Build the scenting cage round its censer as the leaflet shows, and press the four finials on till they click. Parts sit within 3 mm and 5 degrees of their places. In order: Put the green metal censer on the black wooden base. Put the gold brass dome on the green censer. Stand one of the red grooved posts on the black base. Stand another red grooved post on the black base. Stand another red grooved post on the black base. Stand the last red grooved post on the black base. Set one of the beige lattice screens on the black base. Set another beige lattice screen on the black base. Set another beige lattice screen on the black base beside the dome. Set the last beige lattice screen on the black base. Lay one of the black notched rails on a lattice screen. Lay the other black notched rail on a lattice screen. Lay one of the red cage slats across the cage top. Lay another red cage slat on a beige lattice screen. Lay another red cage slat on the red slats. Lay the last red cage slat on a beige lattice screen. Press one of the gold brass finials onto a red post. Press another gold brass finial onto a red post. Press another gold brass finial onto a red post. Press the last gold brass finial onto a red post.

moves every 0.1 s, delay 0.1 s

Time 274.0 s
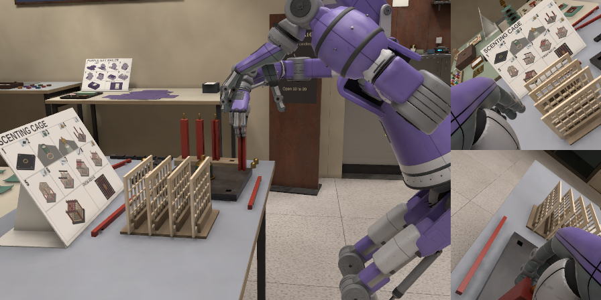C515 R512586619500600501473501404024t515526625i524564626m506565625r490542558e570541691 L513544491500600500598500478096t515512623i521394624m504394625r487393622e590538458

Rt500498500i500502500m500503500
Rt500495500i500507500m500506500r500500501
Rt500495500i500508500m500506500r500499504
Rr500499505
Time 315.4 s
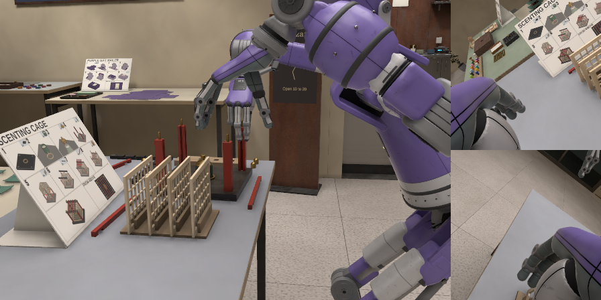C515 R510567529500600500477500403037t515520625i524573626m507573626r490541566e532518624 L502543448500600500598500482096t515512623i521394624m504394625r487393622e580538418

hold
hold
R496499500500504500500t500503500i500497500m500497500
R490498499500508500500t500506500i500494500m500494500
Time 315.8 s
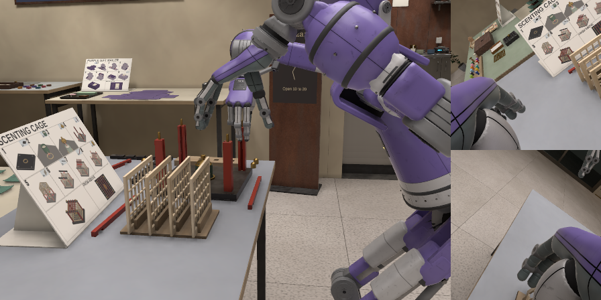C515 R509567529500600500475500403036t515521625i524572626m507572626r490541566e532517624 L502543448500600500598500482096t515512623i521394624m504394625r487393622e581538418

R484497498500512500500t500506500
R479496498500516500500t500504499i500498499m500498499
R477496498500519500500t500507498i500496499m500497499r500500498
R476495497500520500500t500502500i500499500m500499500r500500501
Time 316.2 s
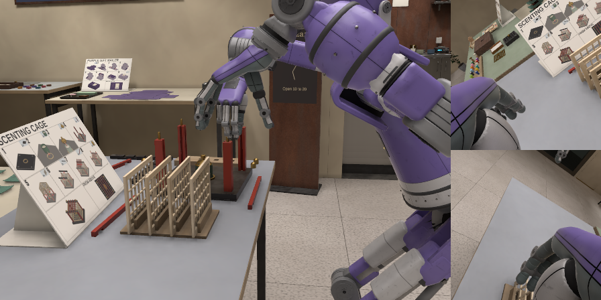C515 R502565528501600500456501410023t515528624i524567625m507567625r490541565e532515622 L502543448500600500598500482096t515512623i521394624m504394625r487393622e581538418

R475495497500520501500t500504500i500497500m500497500r500500499e499487487
R475496498500519501500t500503500r500500497e499487486
R475495498500519501500t500497500i500501500m500501500r500500501
R475495498500520500500
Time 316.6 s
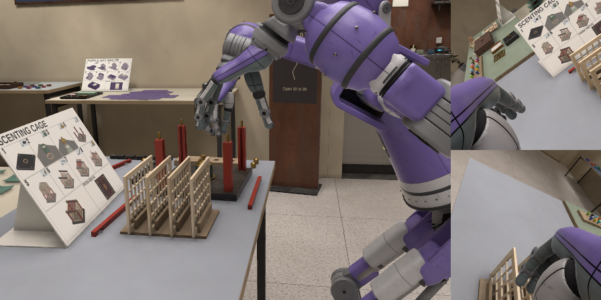C515 R491563528500600500432501426018t515531624i524564625m507565625r490540564e531510617 L502543448500600500598500482096t515512623i521394624m504394625r487393622e580538418

R475495497500520500500
R475496497500520501500
R475496497500519501500
R476495498500519501500e498492479
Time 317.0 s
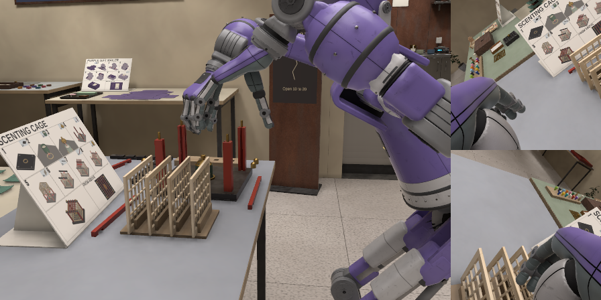C515 R480561527501600500413501451024t515527624i524566625m507567625r490540566e530507610 L502543448500600500598500482096t515512623i521394624m504394625r487393622e580538418

R475495498500520500500e499492478
R476495498500520501500
R476496497500519501500
R475497497500519501500
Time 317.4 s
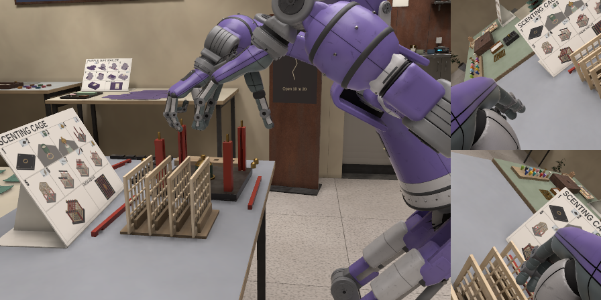C515 R469559526500600500403500477025t515527624i524566625m507567625r490540566e529505600 L502543448500600500598500482096t515512623i521394624m504394625r487393622e580538418

R475500498500519500500e495509475
R475504498500520501500e493518475
R476511498500519501500e491527474
R477519497500518501500e492532473
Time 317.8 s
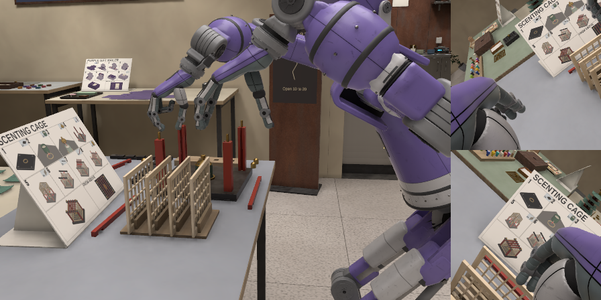C515 R459562526500600500400500505025t515527624i524566625m507567625r490540566e526512590 L502543448500600500598500482096t515512623i521394624m504394625r487393622e580538418

R481529498500515500500e493535476
R487536498500510500500e495536484 Le501500500
R494535499500505501500e496531493
R498527500501502501500e498523498
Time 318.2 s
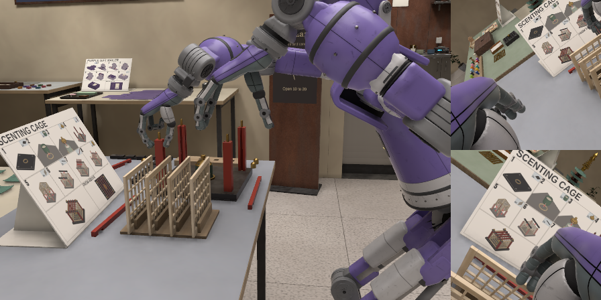C515 R455575525500600500402500517025t515527624i524566625m507567625r490540566e524526583 L502543448500600500598500482096t515512623i521394624m504394625r487393622e581538418

R500514500e499510499
R500506500500500500500
hold
hold
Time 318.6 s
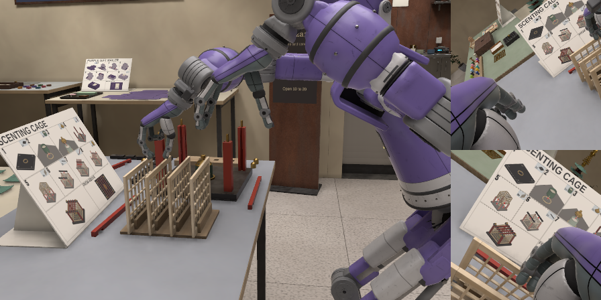C515 R454578525500600500402500518025t515527624i524566625m507567625r490540566e524529583 L502543448500600500598500482096t515512623i521394624m504394625r487393622e581538418

R500508501
R500517502
R501521502500501500500
R501519501t500502500i500498500m500498500
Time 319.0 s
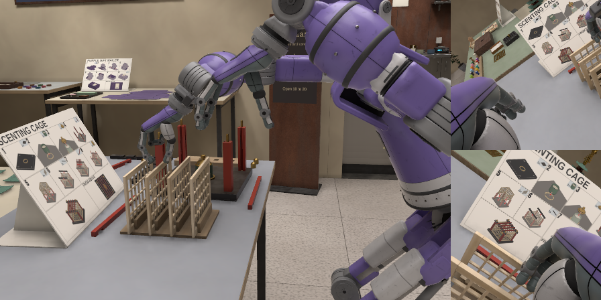C515 R455583526500600500402500518025t515527624i524566625m507567625r490540566e523532583 L502544448500600500598500482096t515512623i521394624m504394625r487393622e581538418

R500512500t500504500i500496500m500495500
R500506500
R500502500t500504500i500496500m500495500
Ri500496500m500495500
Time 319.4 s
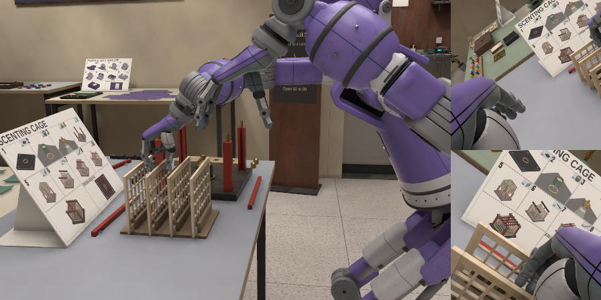C515 R455587526500600500402500519014t515532624i524561625m507561625r490540566e523534583 L502543448500600500598500482096t515512623i521394624m504394625r487393622e581538418

Rt500503500i500496500m500495500
Rt500503500i500496500m500495500
Rt500503500i500496500m500495500
Rt500503500i500496500m500495500
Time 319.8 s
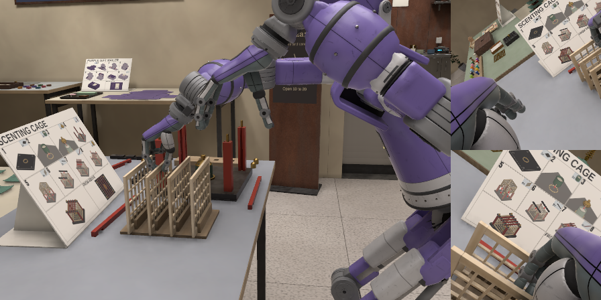C515 R455587526500600500402500519006t515535624i524557625m507555625r490540566e523534583 L502543448500600500598500482096t515512623i521394624m504394625r487393622e581538418

Rt500504500i500495500m500495500
Rt500499500i500495500m499500500
Rt500502500i499500500m499498499
Rt500505498i499500499m500497498r500500498
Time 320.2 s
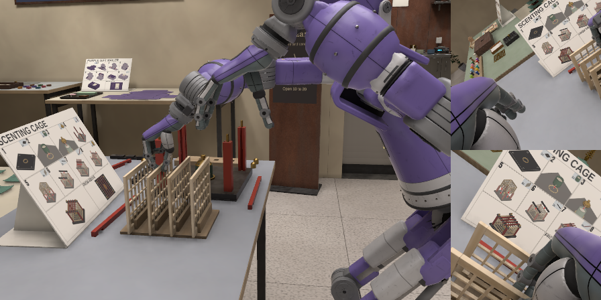C515 R455587526500600500402500519004t515534625i524553626m506553626r490540566e523533583 L502543448500600500598500482096t515512623i521394624m504394625r487393622e581538418

R500499500t500506498r500500497
R500490500t500506499i500499500m500496499r500500497
R500479500t500505499i500498500r500500497
R500466500
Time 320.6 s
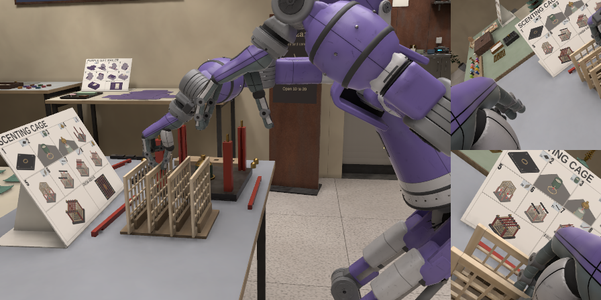C515 R455581526500600500402500518003t515535625i524554626m507553626r490541562e523532583 L502543448500600500598500482096t515512623i521394624m504394625r487393622e581538418

R500457500r500501498
R500450500
R500450500
R500449500
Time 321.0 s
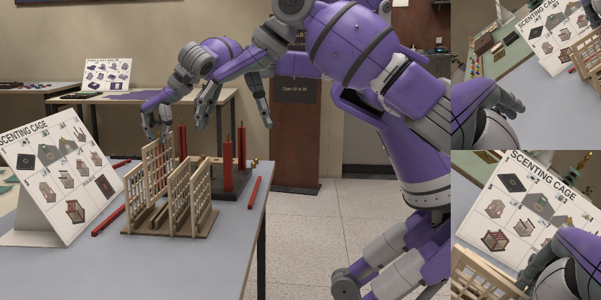C515 R454564526500600500402500519003t515535625i524554626m507552626r490542561e524523582 L502543448500600500598500482096t515512623i521394624m504394625r487393622e581538418

R500450500
R500449503e508471492
R500451508e510466495
R499452516e510469502
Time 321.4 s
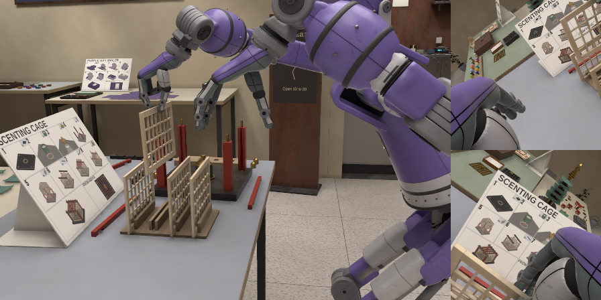C515 R455543527500600500402500519003t515535625i524554626m507552626r490542561e527511579 L502544448500600500598500482096t515512623i521394624m504394625r487393622e581538418

R499457525e506477510
R498465537500501500500e503483524
R498475546
R497485553500501500500
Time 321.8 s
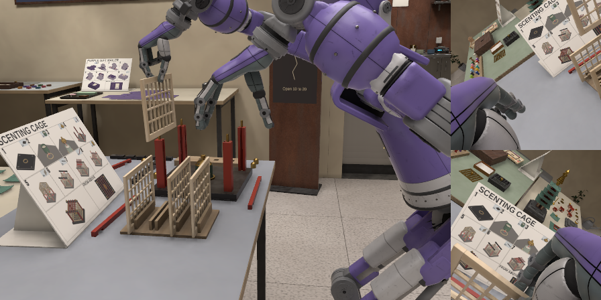C515 R454528541500600500402500519003t515535625i524554626m507552626r490542561e529503588 L502543448500600500598500482096t515512623i521394624m504394625r487393622e581538418

R497493554500501500500
R497498555
R498500555500501500500
R498500556500502499500
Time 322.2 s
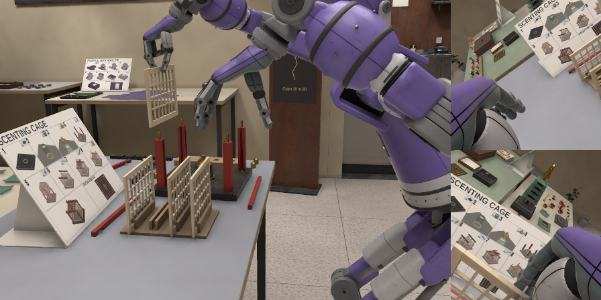C515 R454527566499600500402499521003t515535625i524554626m507552626r490542561e531504607 L502544448500600500598500482096t515512623i521394624m504394625r487393622e581538418

R498500556
R497500555
R497500555500501500500
R497501554e512502530
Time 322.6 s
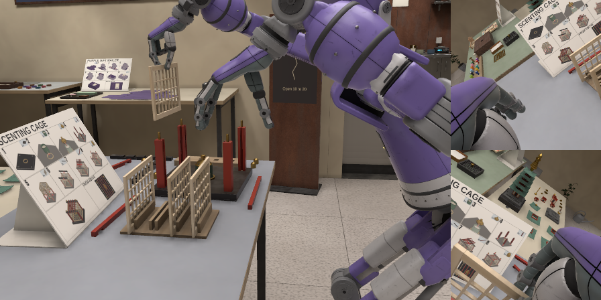C515 R454527586500600500402500522003t515535625i524554626m507552626r490542561e534507622 L502543448500600500598500482096t515512623i521394624m504394625r487393622e581538418

R498504552501501500500
R498512541502501499500
R497521529502501498500
R497525513502501497500
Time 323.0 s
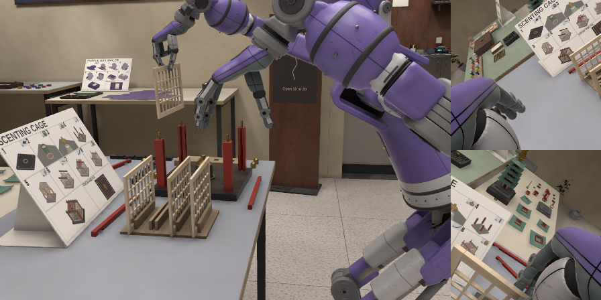C515 R453533605502600501403501524003t515535625i524554626m507552626r490542561e538510631 L502543448500600500598500482096t515512623i521394624m504394625r487393622e581538418

R499522504502501497500
R500513499
R500505499501500500500
hold
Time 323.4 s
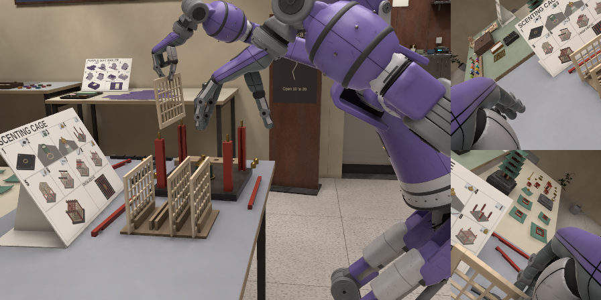C515 R453537605504600503403503524003t515535625i524554626m507552626r490542561e538513631 L502543448500600500598500482096t515512623i521394624m504394625r487393622e581538418

hold
R500500500500499501500
R500500500501498501500
R500500500501498502500
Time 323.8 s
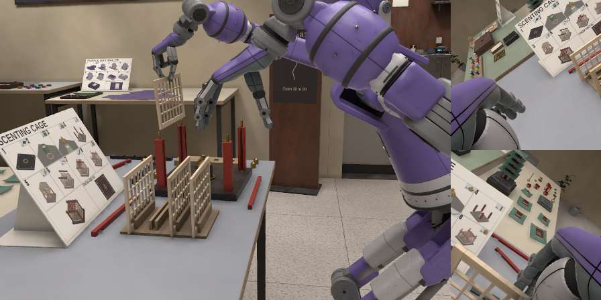C515 R453537605503600504403502523003t515535625i524554626m507552626r490542561e538513632 L502543448500600500598500482096t515512623i521394624m504394625r487393622e581538418

R501501499501497502500
R501501500501497503500
R501501500501497502500
R500500500501498502500
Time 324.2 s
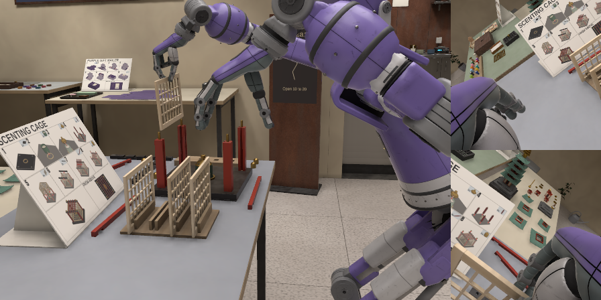C515 R453538605499600506402498519003t515535625i524554626m507552626r490542561e539514634 L502543448500600500598500482096t515512623i521394624m504394625r487393622e581538418

R500501499501498502500
R500505500
R500510501
R500512501
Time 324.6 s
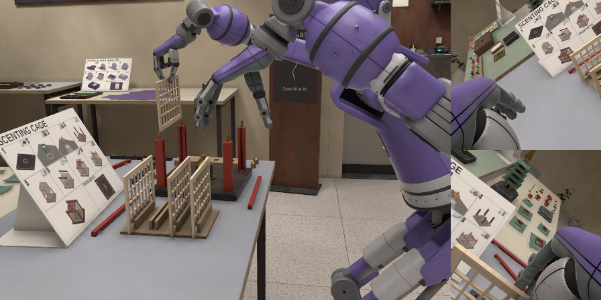C515 R453540605497600507402496517003t515535625i524554626m507552626r490542561e540516635 L502543448500600500598500482096t515512623i521394624m504394625r487393622e581538418

R500511501
R501507501
hold
R500500500
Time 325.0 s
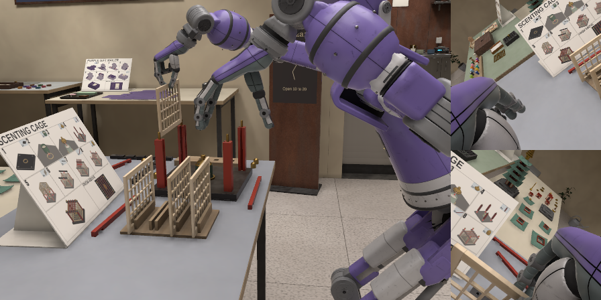C515 R453543605497600506402496517003t515535625i524554626m507552626r490542561e540517636 L502543448500600500598500482096t515512623i521394624m504394625r487393622e581538418

hold
hold
hold
R500500500500500501500
hold
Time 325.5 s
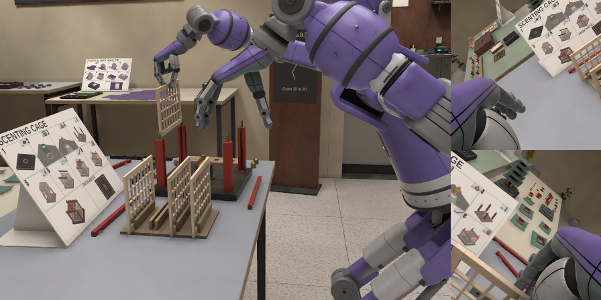C515 R453543605497600506402496517003t515535625i524554626m507552626r490542561e540517636 L502543448500600500598500482096t515512623i521394624m504394625r487393622e581538418

R500501500
R500502500
R500504500
R500506500
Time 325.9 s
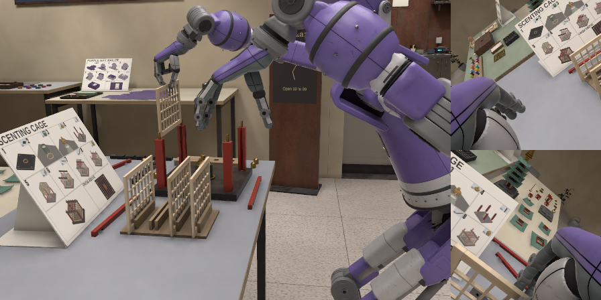C515 R453543605496600507402495517003t515535625i524554626m507552626r490542561e540518637 L502543448500600500598500482096t515512623i521394624m504394625r487393622e581538418

R500505498
R500503497
R500501497
hold
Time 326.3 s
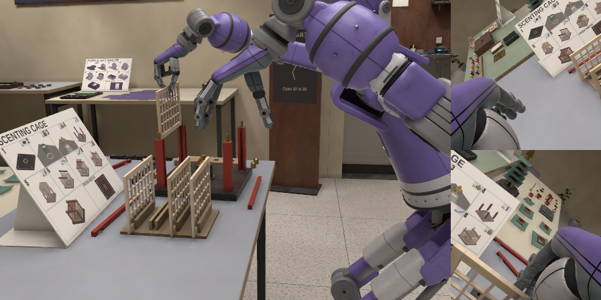C515 R453545604496600506402495517003t515535625i524554626m507552626r490542561e540519637 L502543448500600500598500482096t515512623i521394624m504394625r487393622e581538418

hold
hold
R500504500500499500500
R500508500e502502503
R500507500e501501502
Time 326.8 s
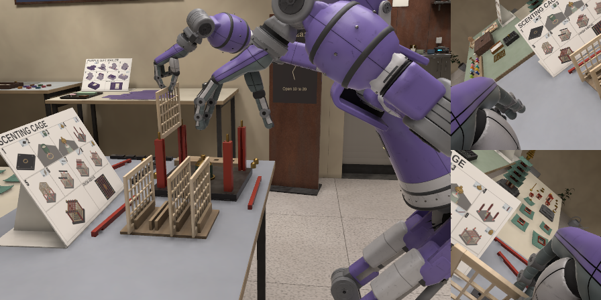C515 R453547604497600507401496517003t515535625i524554626m507552626r490542561e540519637 L502543448500600500598500482096t515512623i521394624m504394625r487393622e581538418

R500502500499500501500e500499501
hold
hold
R501501503498500500500
